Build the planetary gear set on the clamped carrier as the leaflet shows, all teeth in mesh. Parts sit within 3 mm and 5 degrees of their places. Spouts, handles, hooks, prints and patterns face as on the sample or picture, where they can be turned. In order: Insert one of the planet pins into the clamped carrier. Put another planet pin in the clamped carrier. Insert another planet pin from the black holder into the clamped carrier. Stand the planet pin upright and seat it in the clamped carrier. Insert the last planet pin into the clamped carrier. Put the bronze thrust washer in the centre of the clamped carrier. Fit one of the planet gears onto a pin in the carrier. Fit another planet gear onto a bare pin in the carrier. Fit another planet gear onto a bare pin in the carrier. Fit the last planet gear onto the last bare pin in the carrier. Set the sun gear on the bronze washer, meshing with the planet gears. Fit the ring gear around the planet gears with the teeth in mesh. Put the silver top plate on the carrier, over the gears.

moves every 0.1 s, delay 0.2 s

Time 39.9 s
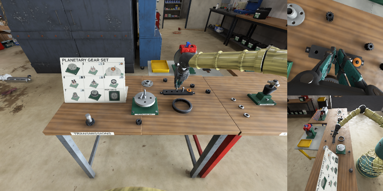C540 R554626433501593537600500497011e625538320

R460482474499497500500
R459485473500497500500
R458486472500497500500
R458487472499497500500
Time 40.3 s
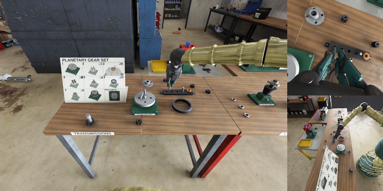C540 R537618421500593538600500502011e621530320

R458488473
R458492473499498501500e484491505
R460496474500497501500e485493505
R469502479500498500500e485495506
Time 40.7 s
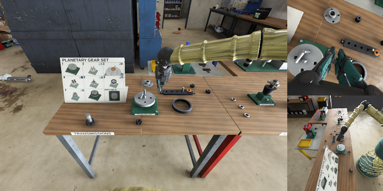C540 R519613409498593537600500505011e614524321

R478507485
R487510492
R496510497
R500506499
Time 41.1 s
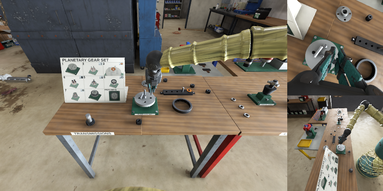C540 R508616402498593537600500507011e608523324

R500503500
hold
hold
hold
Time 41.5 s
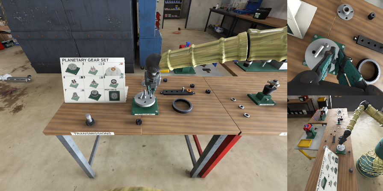C540 R508618402497593537600500507011e608524324

R500501499
R500503499501500499500
R500505499501501499500
R500505499500503499500
R501505500500505500500
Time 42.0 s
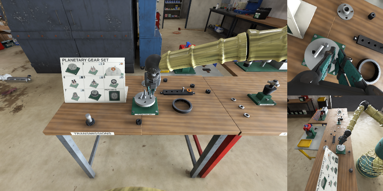C540 R508619402498593538600499506011e607524324

R501505500500507500500
R501505500500509500500
R500504500500509499500
R500505501500508499500
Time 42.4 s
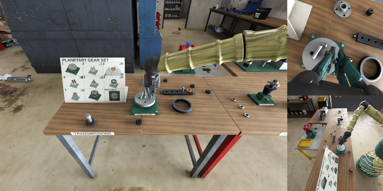C540 R509621402502593538600499498011e606523325

R500506501500507500500
R501506500
hold
R500505500500501500500
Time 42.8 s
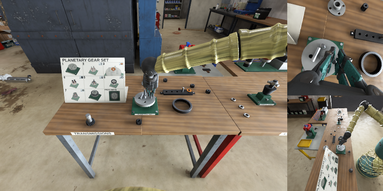C540 R509622402506593537599499487011e602522326

hold
hold
R500503501
R500500501500499500513
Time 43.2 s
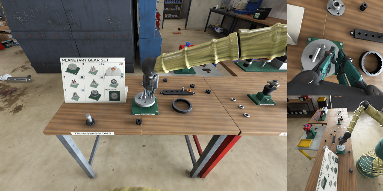C540 R509622402507593537599498486011e602522326

hold
R500500500500500500500
hold
hold
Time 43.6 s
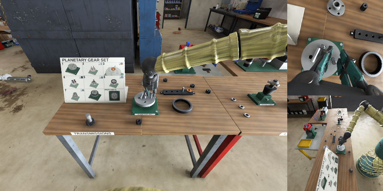C540 R509622402507593537599498486024e602522326

hold
R500498500
R500492500
R500486500498499501500
R499482500496498501500
R500482501493497501500
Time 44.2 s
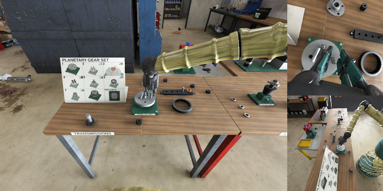C540 R509619402506593537599499486024e603521325

R499489502491496501500
R498497501489495501476
R499504501488495502500
R499508501489496502500
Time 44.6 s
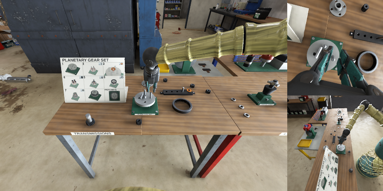C540 R509613403503596526600499492024e604523326

R499506501494497501500
R499502500498499500500
hold
hold
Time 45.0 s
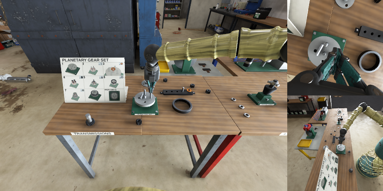C540 R508616403500599514600500497000e604528328

hold
hold
hold
R500504500
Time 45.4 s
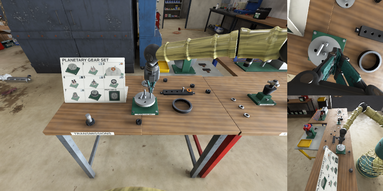C540 R508616403500599514600500497000e604528328

R500508501
R500512501
R500516500
R500519501
R500520502
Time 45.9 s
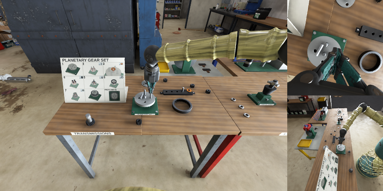C540 R508618403500599514600500497000e604529329

R500519501
R500518501
R500512501
R500505501
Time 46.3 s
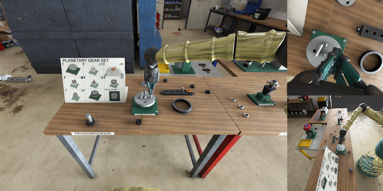C540 R508619404500599513600500497000e603530330

R500501501
R500499501
R500498500
hold
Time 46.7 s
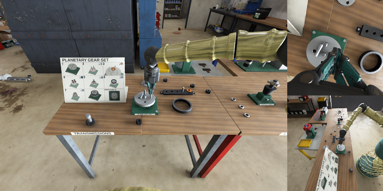C540 R508618403500599513600500497000e604529329

hold
R499500500
hold
hold
R500494500501500500500
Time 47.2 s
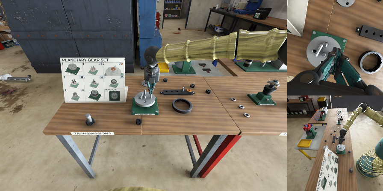C540 R508618403500599514600500497000e604528329

R498488499503501499519
R495485496509502498500
R491487494514503497500
R489492494517504496500e488476492
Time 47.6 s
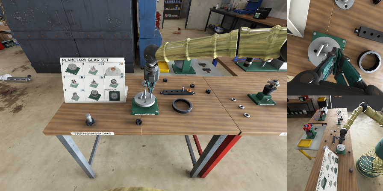C540 R507614402502598520600499495018e603524327

R489497494517504495500e485478494
R490500494517504496500
R490501494517503497500
R490502494517503497500
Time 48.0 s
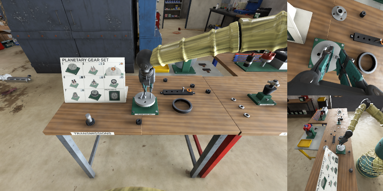C540 R503612400510589544599495489019e597514324

R490502493517504497500
R490503494518504497500
R490504494518503497500
R490504494518503497500
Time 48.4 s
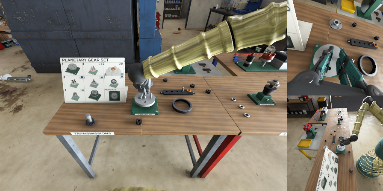C540 R499613397516574565598495482019e586508324

R491505494517503497500
R491506494517502497500
R491507495518502498500
R492510495518503498500
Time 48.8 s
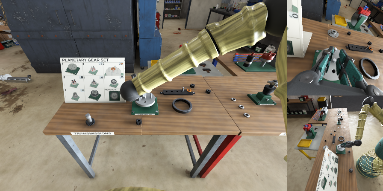C540 R494615395521554582597496477019e573508327

R492512495517502498500
R494515496512501498500
R496515497506501499500
R499512499
